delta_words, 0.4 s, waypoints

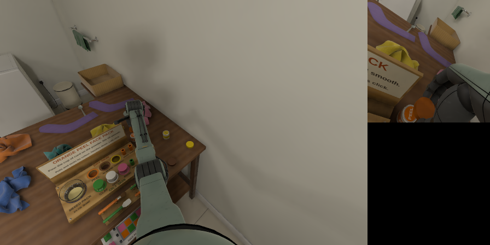R -309 705 686, 0 100 0, -51 0 86, 40, tips 19 26 149, 30 85 150, 8 84 150, -13 52 67. Base. Head 0 44. Camera 814, 0 70 72, 100 0 0

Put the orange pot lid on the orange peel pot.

R left 8 down 48 near 4 tipaway 0 close 15t503529492i498483496m501489496r500500500 B500500500
